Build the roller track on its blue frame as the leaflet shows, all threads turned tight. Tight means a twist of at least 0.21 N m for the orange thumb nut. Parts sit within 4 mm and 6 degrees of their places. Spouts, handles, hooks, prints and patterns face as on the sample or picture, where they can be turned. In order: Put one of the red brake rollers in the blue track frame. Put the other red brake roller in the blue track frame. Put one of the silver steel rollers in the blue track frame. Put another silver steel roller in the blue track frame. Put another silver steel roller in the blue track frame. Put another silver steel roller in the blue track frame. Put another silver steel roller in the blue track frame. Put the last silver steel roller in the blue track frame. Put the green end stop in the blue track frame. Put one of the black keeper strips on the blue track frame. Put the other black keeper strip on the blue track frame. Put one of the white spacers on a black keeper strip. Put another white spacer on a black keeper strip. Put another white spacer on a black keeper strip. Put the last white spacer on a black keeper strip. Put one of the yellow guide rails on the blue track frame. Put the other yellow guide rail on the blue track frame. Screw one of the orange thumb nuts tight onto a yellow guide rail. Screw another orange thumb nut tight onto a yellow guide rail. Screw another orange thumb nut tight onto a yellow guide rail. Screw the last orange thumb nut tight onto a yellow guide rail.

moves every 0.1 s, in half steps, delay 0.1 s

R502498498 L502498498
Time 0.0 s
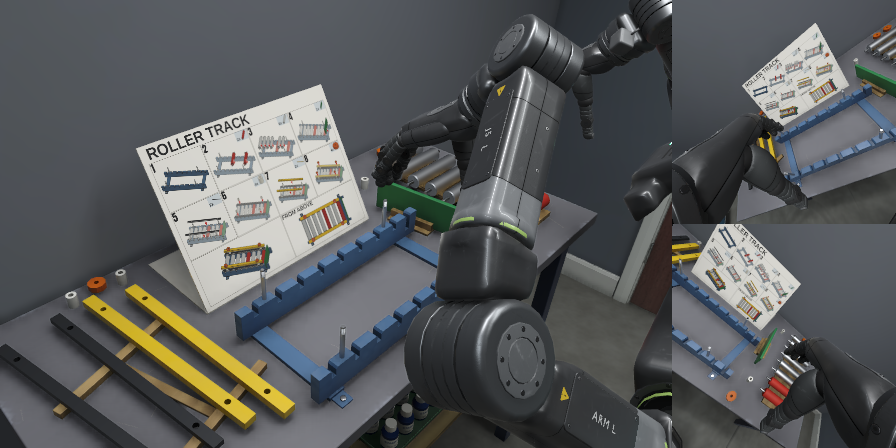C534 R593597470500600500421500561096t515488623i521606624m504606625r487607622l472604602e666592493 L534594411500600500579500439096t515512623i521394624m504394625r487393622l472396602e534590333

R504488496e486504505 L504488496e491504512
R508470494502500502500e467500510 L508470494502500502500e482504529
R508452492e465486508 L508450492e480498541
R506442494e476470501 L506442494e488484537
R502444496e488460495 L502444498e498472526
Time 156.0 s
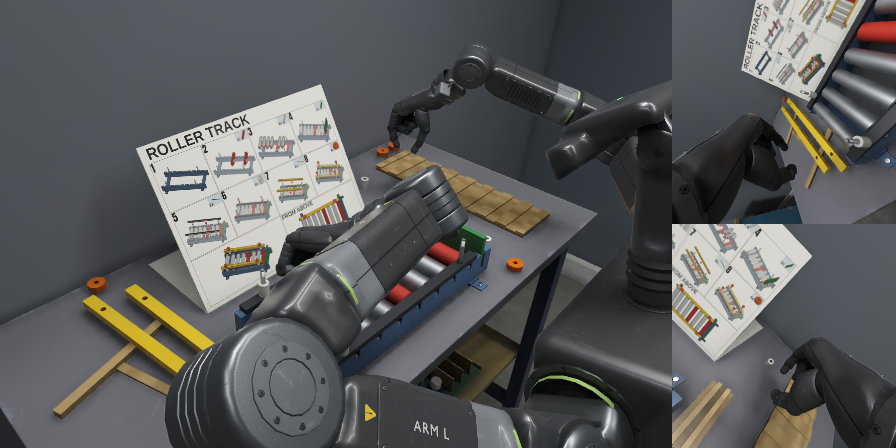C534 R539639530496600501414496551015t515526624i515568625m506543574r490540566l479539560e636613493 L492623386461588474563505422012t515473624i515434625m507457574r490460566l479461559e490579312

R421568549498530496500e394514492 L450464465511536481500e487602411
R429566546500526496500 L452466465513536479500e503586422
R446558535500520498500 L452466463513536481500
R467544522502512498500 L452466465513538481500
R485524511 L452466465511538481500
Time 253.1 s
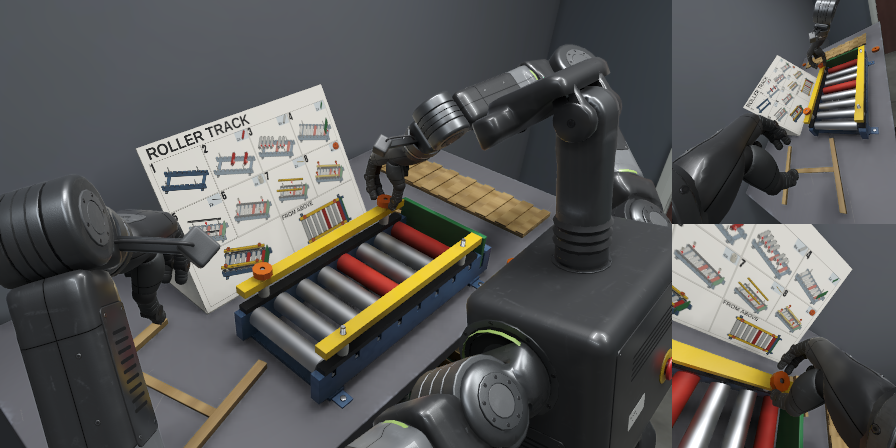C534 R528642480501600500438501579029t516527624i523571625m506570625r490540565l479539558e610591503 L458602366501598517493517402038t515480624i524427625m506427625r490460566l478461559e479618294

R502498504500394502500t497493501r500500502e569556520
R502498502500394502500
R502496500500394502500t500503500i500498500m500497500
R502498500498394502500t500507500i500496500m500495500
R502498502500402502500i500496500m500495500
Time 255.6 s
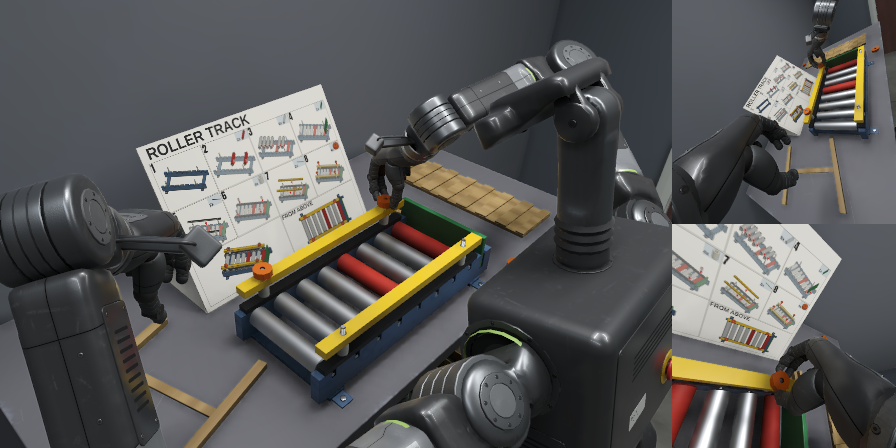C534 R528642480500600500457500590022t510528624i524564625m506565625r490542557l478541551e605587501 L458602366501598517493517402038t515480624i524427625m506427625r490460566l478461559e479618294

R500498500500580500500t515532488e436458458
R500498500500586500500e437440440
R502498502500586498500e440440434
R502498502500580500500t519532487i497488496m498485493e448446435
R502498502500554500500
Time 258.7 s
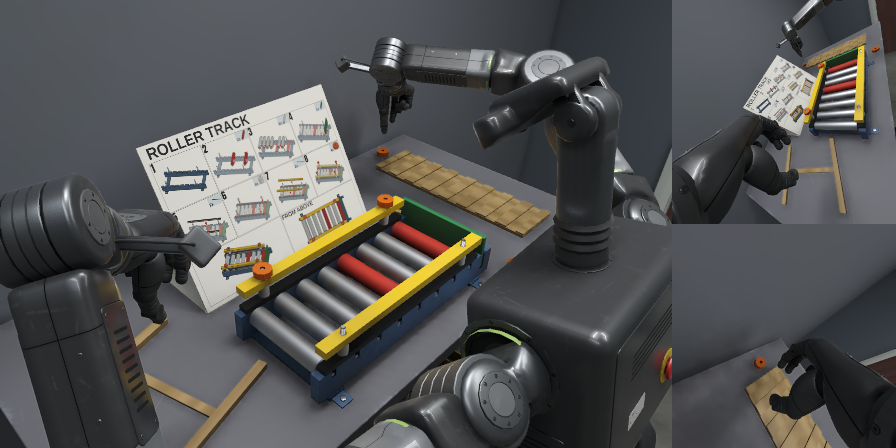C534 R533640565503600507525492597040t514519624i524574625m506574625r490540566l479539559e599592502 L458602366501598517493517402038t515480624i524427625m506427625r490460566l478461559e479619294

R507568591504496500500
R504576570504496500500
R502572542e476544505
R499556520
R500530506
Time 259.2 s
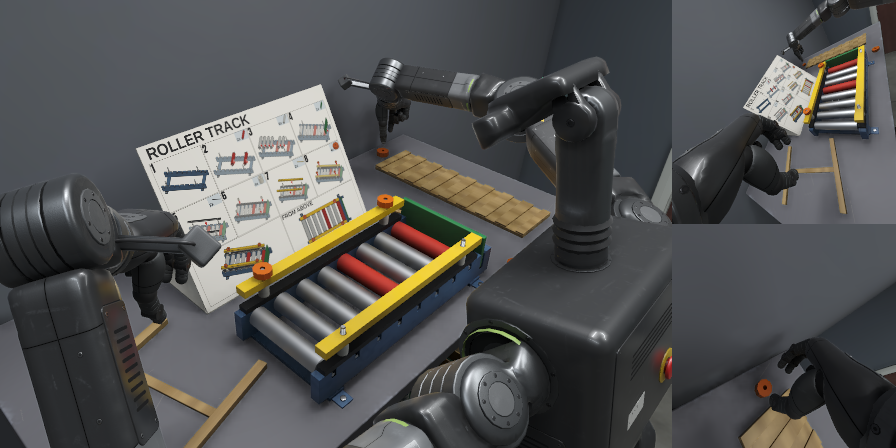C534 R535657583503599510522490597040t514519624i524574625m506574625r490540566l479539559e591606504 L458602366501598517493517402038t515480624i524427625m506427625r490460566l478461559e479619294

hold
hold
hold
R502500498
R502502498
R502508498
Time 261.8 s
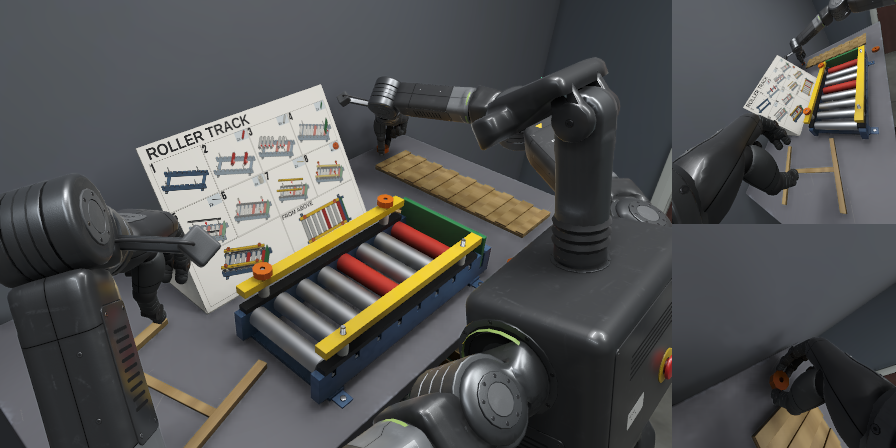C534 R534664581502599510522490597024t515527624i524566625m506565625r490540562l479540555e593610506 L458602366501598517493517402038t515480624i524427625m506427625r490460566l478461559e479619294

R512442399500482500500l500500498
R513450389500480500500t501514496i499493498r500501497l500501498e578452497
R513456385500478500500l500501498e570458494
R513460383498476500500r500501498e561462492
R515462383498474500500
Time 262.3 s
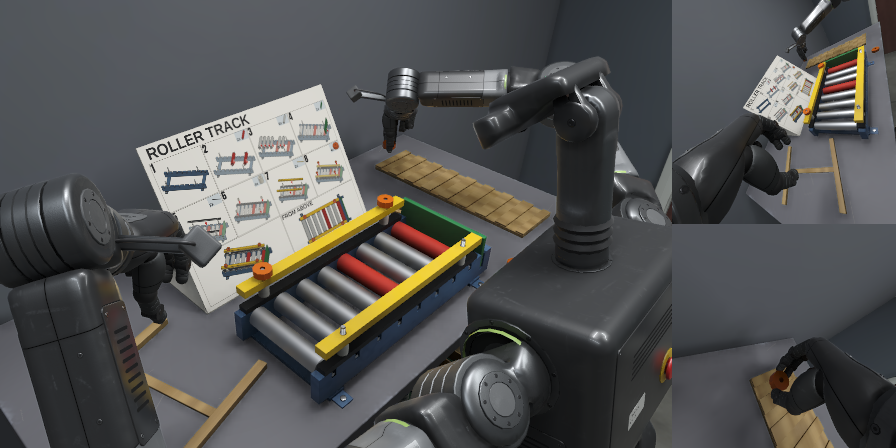C534 R536651559501599512507488599024t515527624i523566625m507565625r490541558l478541552e611598506 L458602366501598517493517402038t515480624i524427625m506427625r490460566l478461559e479618294

R515462383498474500500
R515462383498474500500r500501499l500501500
R513464383498474500500e535478488
R513466383498474500500e529478488
R513466383498474500500e523474485
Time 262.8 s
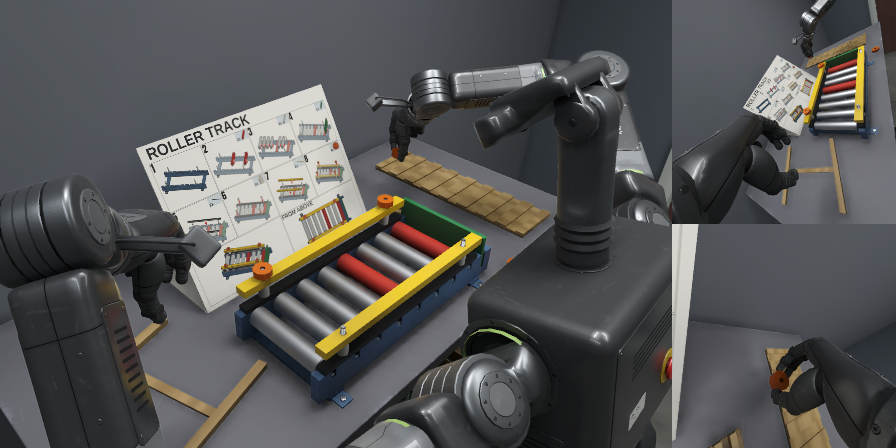C534 R539642530498599511486488598024t515527624i523566625m507565625r490542556l478542551e623592504 L458602366501598517493517402038t515480624i524427625m506427625r490460566l478461559e479618294

R513466381498474500500
R513468381498474498500
R513468381498474500500
R513468381498474500500
R513470381498476500500e493462478
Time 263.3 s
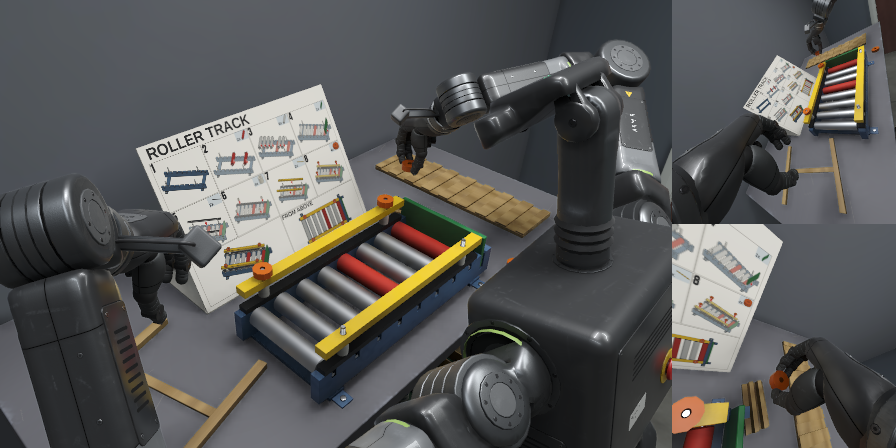C534 R542634499495599511463488592024t515527624i523566625m507565625r490542556l478542551e627585500 L458602366501598517493517402038t515480624i524427625m506427625r490460566l478461559e479618294

R513472381498478498500e486454473
R513476385498480500500e477458475
R512482393498482500500e465474484
R511492413498488500500e462484492
R507502442
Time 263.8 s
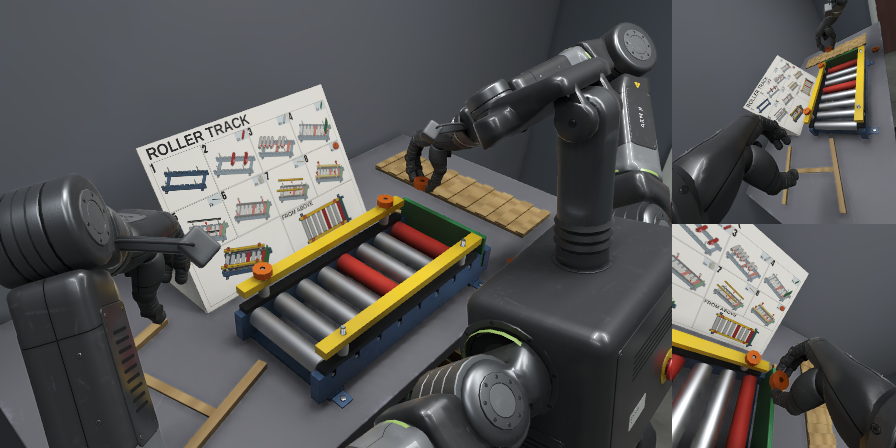C534 R544629472494599510448488585024t515527624i523566625m507565625r490542556l478542551e622577495 L458602366501598518493518402038t515480624i524427625m506427625r490460566l478461559e479618294

R504504470498498500500
R503502488
hold
hold
hold
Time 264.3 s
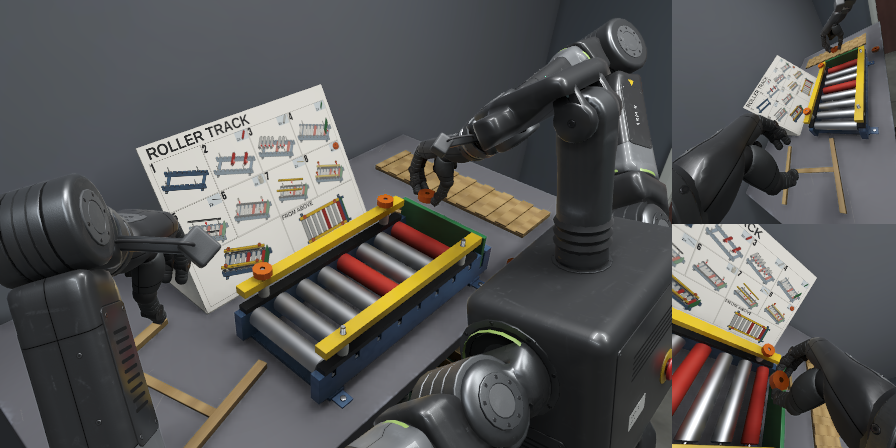C534 R545630466494599509447489584024t515527624i523566625m507565625r490542556l478542551e619576495 L458602366501598517493517402038t515480624i524427625m506427625r490460566l478461559e479618294

B499500500
B489501500
B474502499
R508496494 B459502499
B453502499
B456502499
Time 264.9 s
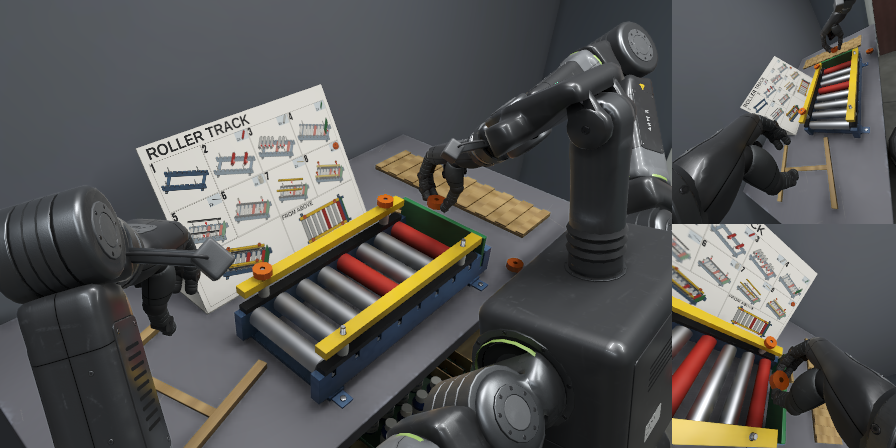C534 R550630460495599509447490584024t515527624i523566625m507565625r490542556l478542551e626576488 L463602360501599517493517402038t515480624i524427625m506427625r490460566l478461560e485619288

B469502499
B486501499
hold
hold
hold
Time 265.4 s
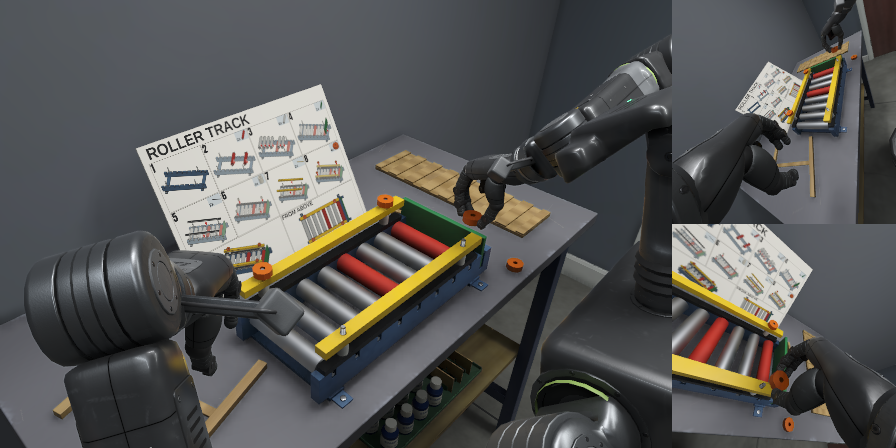C534 R561630450494599509447489584024t515527624i523566625m507565625r490542556l478542551e635576478 L474602350501598518493518402038t515480624i524427625m506427625r490460566l478461560e494618279

hold
hold
hold
hold
hold
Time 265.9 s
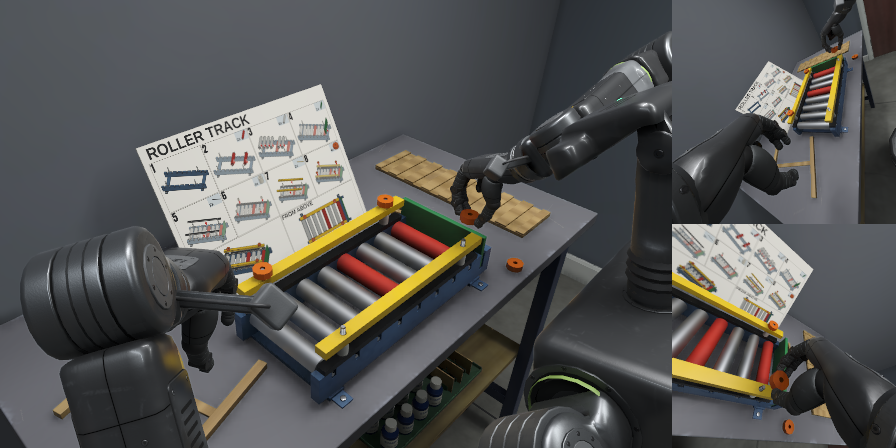C534 R560630450494599509447489584024t515527624i523566625m507565625r490542556l478542551e635576478 L473602350501598518493518402038t515480624i524427625m506427625r490460566l478461560e494618279

hold
hold
R500508500
R498516500500498500500
R498514500
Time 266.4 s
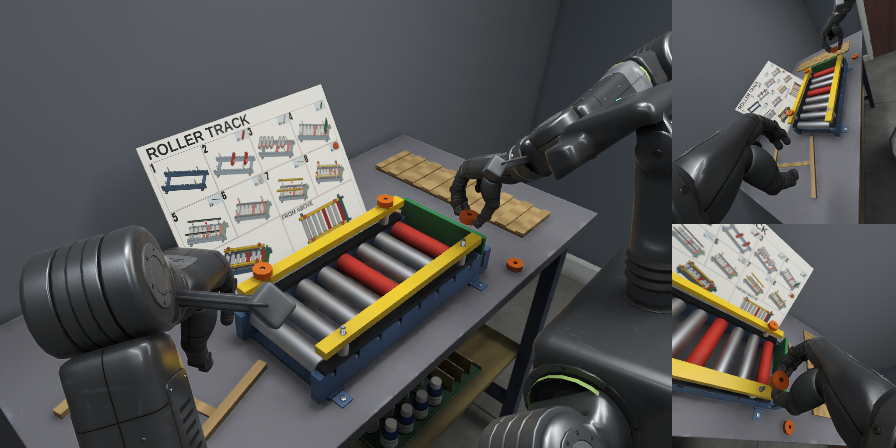C534 R560630450494599509447489584024t515527624i523566625m507565625r490542556l478542551e635576478 L473602350501598517493517402038t515480624i524427625m506427625r490460566l478461560e494618279

hold
hold
hold
R502504496
R500512492
R501520490500500498500
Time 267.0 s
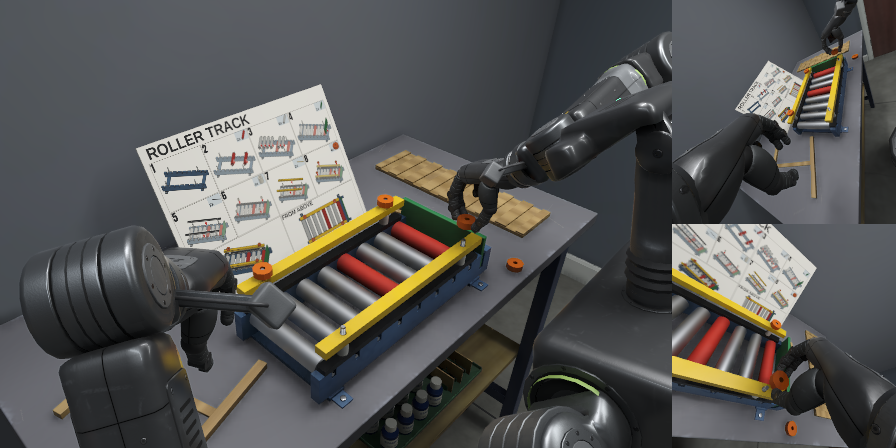C534 R560632450494599509447489584024t515527624i523566625m507565625r490542556l478542551e634577479 L473602350501598517493517402038t515480624i524427625m506427625r490460566l478461560e494618279

R502524492
R502520498
R504514502
R504510506
R504510506
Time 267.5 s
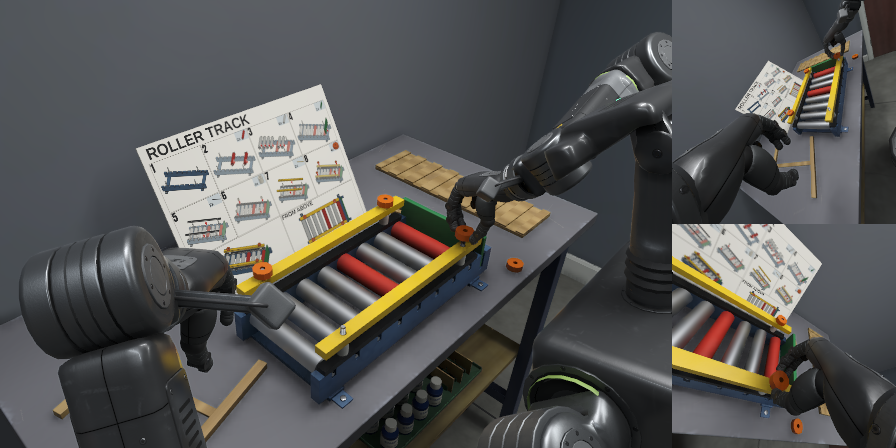C534 R559637449495599509447490584024t515527624i523566625m507565625r490542556l478542551e630577479 L473602350501598517493517402038t515480624i524427625m506427625r490460566l478461560e494618279

R502512502
R502512498
R502510498
hold
hold
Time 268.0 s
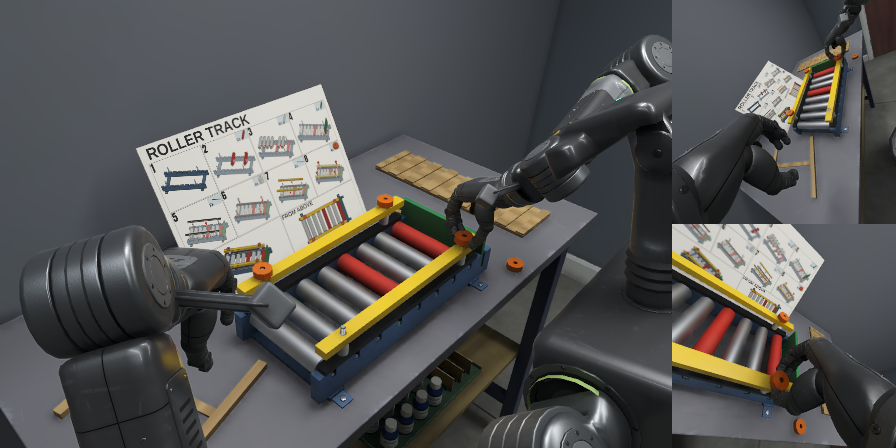C534 R559640449495599509447490584023t515527624i523566625m507565625r490542556l478542551e629579480 L473602350501598517493517402038t515480624i524427625m506427625r490460566l478461560e494618279

R502500500500516500500
R502500500500532500500
R502500500500542500500e454470471
R502500500500540500500t501510498i500495499m499495498r500501500
R502500500500526500500t501503500i500498500m500498500r500501500
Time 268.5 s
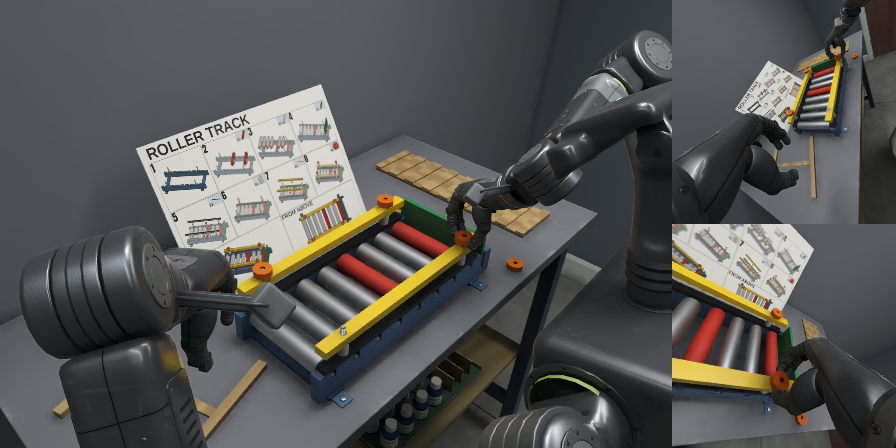C534 R559640449496599510461490591023t514527624i524566625m507565625r490542556l478542551e624576477 L473602350501598517493517402038t515480624i524427625m506427625r490460566l478461560e494619279

R502498500500512500500t501500500i500501500m500501500r500499500
Rt501499500i499502500r500499500
R502496504498502500500t501498500i500502500m500502500
R497498518488500497500t501498500i500503500m500502500
R488500531480500495500t501495500i500505500m500507500r500500501l500499501
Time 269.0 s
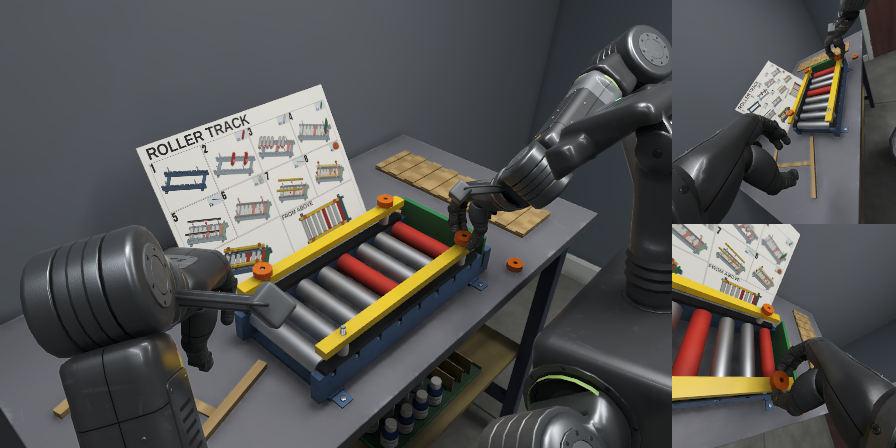C534 R559640449498599510472490595028t514525624i523568625m507567626r490542556l478542551e621574475 L473602350501598517493517402038t515480624i524427625m506427625r490460566l478461560e494618279

R478502531482500497500t501490500i500510500m500511500r500499504l500500503
R471502524t502494499i500508500l500499504
R469500522r500499507
R476500529t504505500l501497504
R492498536t503509500r500500504l501498503
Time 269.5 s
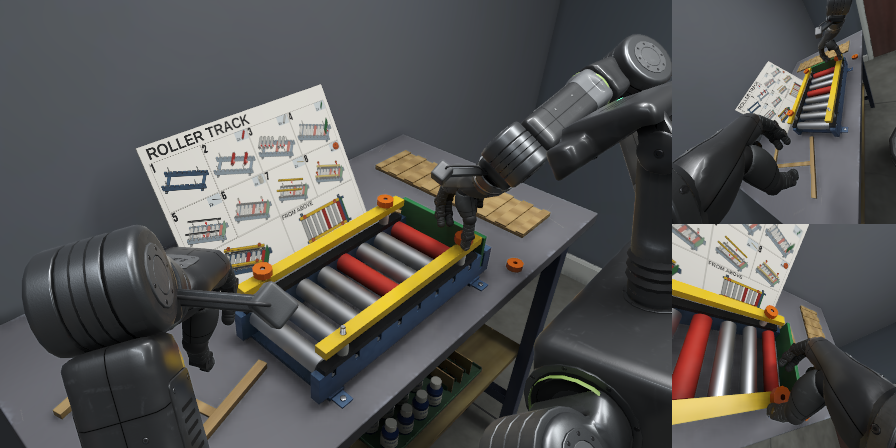C534 R554640454500600500472500596058t514506624i524578625m507578626r490541561l478541555e622579479 L473602350501598517493517402038t515480624i524427625m506427625r490460566l478461560e494618279

R510498539t501511500r500500502l501499503
R524498531t497512500
R537500520t493510500l500500502e538504506
R542502500t491505500l500500501
R541500484t490499500
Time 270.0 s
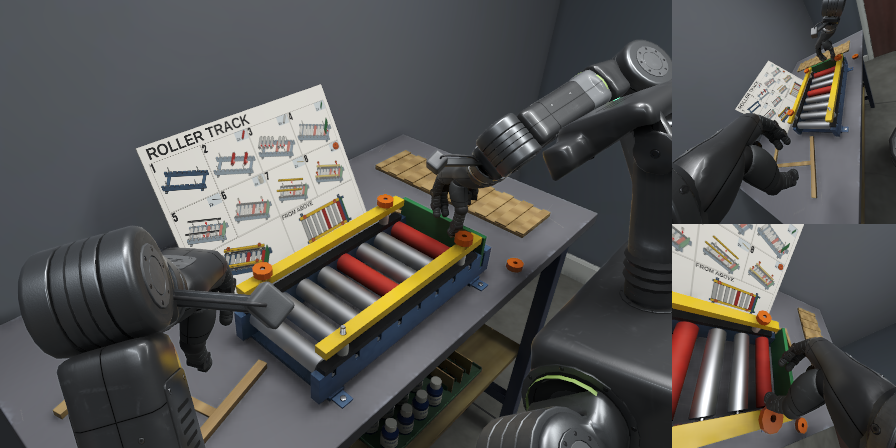C534 R555640461499600500473500596044t522520624i524578625m507578626r490540566l479539559e628581482 L473602350501598517493517402038t515480624i524427625m506427625r490460566l478461560e494618279

R528500470t492495500
R512500463t495491501
R494500462t498489501
R480500469t502488501
R469500480t506489501
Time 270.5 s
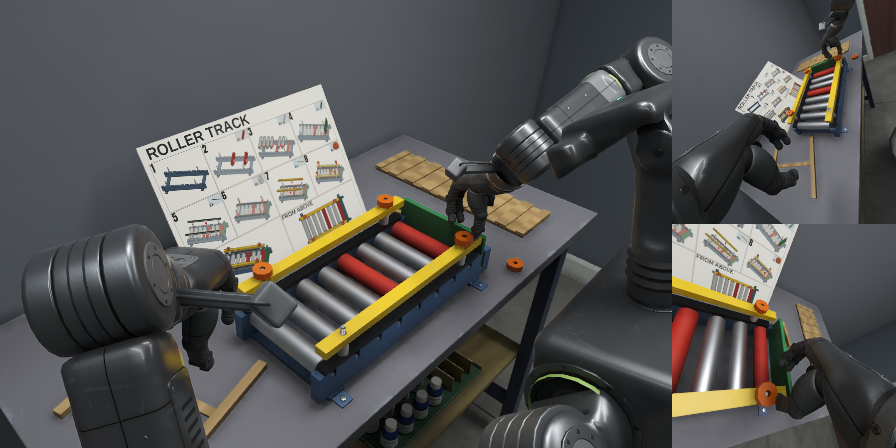C534 R560641456500600500472500596042t507521623i524578625m507578626r490540566l479539560e629579481 L473602350501598517493517402038t515480624i524427625m506427625r490460566l478461560e494618279

R462498496t510493501
R467498514t511499501
R476498529t510505501
R494500536t507508500
R508500537t503511500e525508510
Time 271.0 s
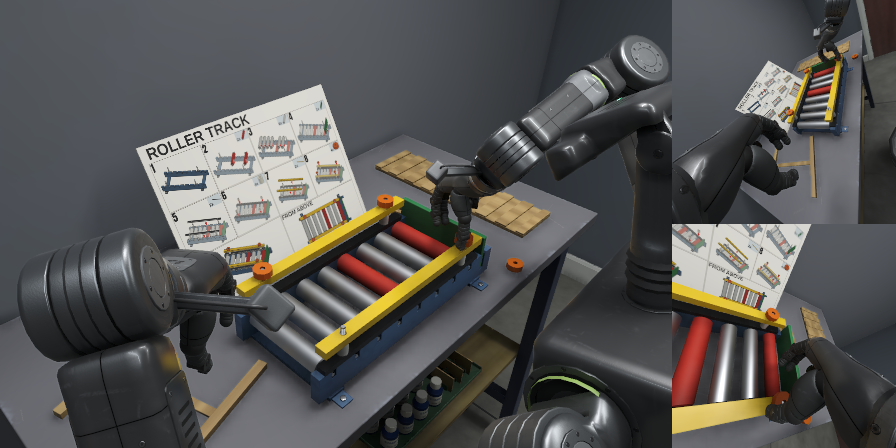C534 R553641456500600500472500596059t516504624i524578625m507578626r490540566l479539560e622579480 L473602350501598517493518402038t515480624i524427625m506427625r490460566l478461560e494618278

R524500529t499512500
R535498520t495511500
R542500502
R541500486t491500500
R530500470t489495501
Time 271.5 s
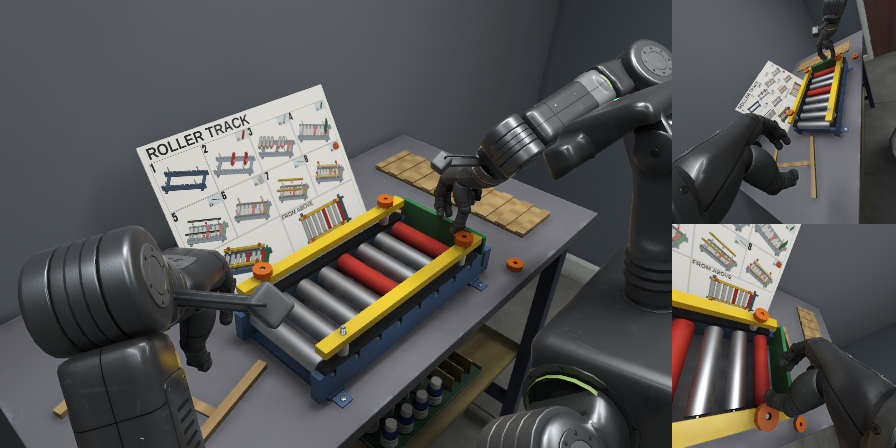C534 R557641462499600500473500596041t523523624i524578625m507578626r490540566l479539560e630581482 L473602350501598517493517402038t515480624i524427625m506427625r490460566l478461560e494618279

R514500461t490490501
R494502460t494486501
R480500467t500485501
R469500480t505486501
R462498496t509492501
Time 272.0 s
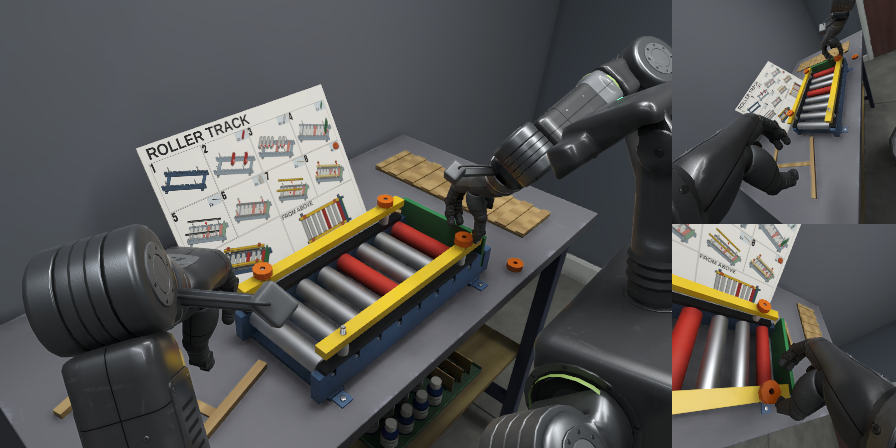C534 R560641455500600500472500596047t505516623i524578625m507578626r490540566l479539560e627579480 L474602350501598517493517402038t515480624i524427625m506427625r490460566l478461560e494618279

R467498514t511498501e480498495
R476498527t510504501
R494498536t507508501
R508500539t504511500
R524500531t500512500
